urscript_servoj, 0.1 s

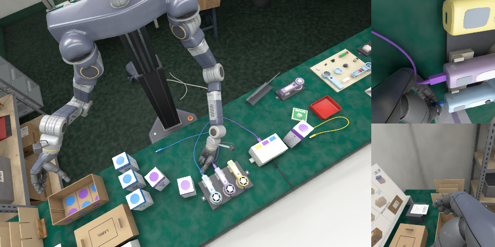R joints 93 38 -60 118 11 -84 90, 427 -519 392, 71 -2 -71, -3 -100 0, 93, tips 15 -7 124, 21 101 125, 3 100 125, -13 101 122, -27 98 106. L joints 36 25 -71 53 76 -32 113, 549 44 40, 60 -79 -11, 9 -7 99, 0, tips 15 -37 124, 17 -54 125, 5 -41 110, -10 -41 57, -21 -40 52. Torso joints 746. Base. Camera 766 -14 1111, -44 7 -90, 39 91 -12
servoj([1.6311, 0.6707, -1.0557, 2.0664, 0.1954, -1.4634, 1.5723]) # right
rq_move(9) # right
set_thumb([0.015, -0.007, 0.124]) # right
set_index([0.021, 0.101, 0.125]) # right
set_middle([0.003, 0.100, 0.125]) # right
set_ring([-0.013, 0.101, 0.122]) # right
set_little([-0.027, 0.098, 0.106]) # right
servoj([0.6345, 0.4389, -1.2407, 0.9186, 1.3192, -0.5647, 1.9755]) # left
rq_move(255) # left
set_thumb([0.015, -0.037, 0.124]) # left
set_index([0.017, -0.054, 0.125]) # left
set_middle([0.005, -0.041, 0.110]) # left
set_ring([-0.010, -0.041, 0.057]) # left
set_little([-0.021, -0.040, 0.052]) # left
set_torso([0.746])
set_base([0.000, 0.000, 0.0000])

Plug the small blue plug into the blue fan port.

servoj([1.6300, 0.6713, -1.0559, 2.0659, 0.1948, -1.4638, 1.5730]) # right
rq_move(8) # right
set_middle([0.004, 0.101, 0.125]) # right
set_little([-0.028, 0.101, 0.104]) # right
servoj([0.6302, 0.4438, -1.2356, 0.9139, 1.3226, -0.5586, 1.9797]) # left
set_thumb([0.017, -0.053, 0.118]) # left
set_index([0.019, -0.038, 0.118]) # left
set_middle([0.005, -0.044, 0.114]) # left
set_ring([-0.010, -0.041, 0.058]) # left
set_base([0.000, 0.000, 0.0001])
